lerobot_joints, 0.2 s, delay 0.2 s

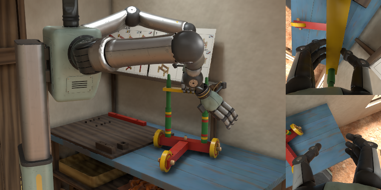R joints 107 56 -116 120 -55 -34 -128, 606 -266 302, 64 -2 -77, 6 -100 7, 65, tips 0 -42 145, 23 41 147, 0 41 147, -23 41 147. L joints 114 6 -132 60 -67 40 6, 670 126 344, -1 0 -100, 74 68 -1, 34, tips 0 27 144, 23 -25 147, 0 -25 146, -23 -25 147. Torso joints 825. Base. Camera -228 -1432 731, 37 90 -23, 93 -38 0
{"right_j1.pos": 106.5, "right_j2.pos": 56.1, "right_j3.pos": -116.0, "right_j4.pos": 120.4, "right_j5.pos": -55.1, "right_j6.pos": -33.7, "right_j7.pos": -128.4, "right_grip.pos": 52, "right_thumb_x.pos": 0.0, "right_thumb_y.pos": -42.2, "right_thumb_z.pos": 144.7, "right_index_x.pos": 23.0, "right_index_y.pos": 40.7, "right_index_z.pos": 146.7, "right_middle_x.pos": 0.0, "right_middle_y.pos": 40.6, "right_middle_z.pos": 146.6, "right_ring_x.pos": -23.0, "right_ring_y.pos": 40.6, "right_ring_z.pos": 147.1, "left_j1.pos": 114.2, "left_j2.pos": 6.0, "left_j3.pos": -132.1, "left_j4.pos": 60.2, "left_j5.pos": -66.8, "left_j6.pos": 40.2, "left_j7.pos": 6.0, "left_grip.pos": 27, "left_thumb_x.pos": 0.0, "left_thumb_y.pos": 27.1, "left_thumb_z.pos": 144.4, "left_index_x.pos": 23.0, "left_index_y.pos": -24.7, "left_index_z.pos": 146.5, "left_middle_x.pos": 0.0, "left_middle_y.pos": -24.8, "left_middle_z.pos": 146.2, "left_ring_x.pos": -23.0, "left_ring_y.pos": -24.8, "left_ring_z.pos": 146.5, "t1.pos": 824.7, "forward.pos": 0.0, "left.pos": 0.0, "turn_left.pos": 0.0}

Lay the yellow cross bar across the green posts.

{"right_j1.pos": 106.5, "right_j2.pos": 56.1, "right_j3.pos": -116.0, "right_j4.pos": 120.5, "right_j5.pos": -55.1, "right_j6.pos": -33.7, "right_j7.pos": -128.4, "right_grip.pos": 53, "right_thumb_x.pos": 0.0, "right_thumb_y.pos": -43.1, "right_thumb_z.pos": 144.6, "right_index_x.pos": 23.0, "right_index_y.pos": 41.0, "right_index_z.pos": 146.8, "right_middle_x.pos": 0.0, "right_middle_y.pos": 41.0, "right_middle_z.pos": 146.6, "right_ring_x.pos": -23.0, "right_ring_y.pos": 40.5, "right_ring_z.pos": 147.1, "left_j1.pos": 108.4, "left_j2.pos": 7.1, "left_j3.pos": -130.4, "left_j4.pos": 60.5, "left_j5.pos": -64.5, "left_j6.pos": 34.3, "left_j7.pos": 7.2, "left_grip.pos": 15, "left_thumb_x.pos": 0.0, "left_thumb_y.pos": 4.1, "left_thumb_z.pos": 136.4, "left_index_x.pos": 23.0, "left_index_y.pos": -10.7, "left_index_z.pos": 142.6, "left_middle_x.pos": 0.0, "left_middle_y.pos": -11.9, "left_middle_z.pos": 142.3, "left_ring_x.pos": -23.0, "left_ring_y.pos": -10.8, "left_ring_z.pos": 142.5, "t1.pos": 824.6, "forward.pos": 0.0, "left.pos": 0.0, "turn_left.pos": 0.0}
